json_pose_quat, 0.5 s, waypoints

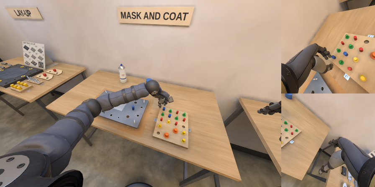R 460 -370 278, 0 0 -100, 100 0 0, 96, tips 15 -12 123, 21 106 124, 4 106 125, -13 107 122, -28 104 102. L 593 23 105, 0 0 -100, -86 50 0, 23, tips 15 -28 125, 24 -66 125, 6 -66 125, -10 -41 66, -21 -39 60. Base. Head 18 41. Camera 130 26 594, 71 23 -66, 31 -95 0
{"right": {"position": [0.460, -0.370, 0.278], "rotation": [0.000, -0.707, -0.707, 0.000], "gripper": 0.096, "thumb": [0.015, -0.012, 0.123], "index": [0.021, 0.106, 0.124], "middle": [0.004, 0.106, 0.125], "ring": [-0.013, 0.107, 0.122], "little": [-0.028, 0.104, 0.102]}, "left": {"position": [0.593, 0.023, 0.105], "rotation": [0.001, 0.498, -0.867, -0.002], "gripper": 0.023, "thumb": [0.015, -0.028, 0.125], "index": [0.024, -0.066, 0.125], "middle": [0.006, -0.066, 0.125], "ring": [-0.010, -0.041, 0.066], "little": [-0.021, -0.039, 0.060]}, "base": [0.000, 0.000, 0.000], "head": [0.311, 0.721]}

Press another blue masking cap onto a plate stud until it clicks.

{"left": {"position": [0.576, -0.042, 0.059], "rotation": [0.000, 0.457, -0.889, -0.002]}}
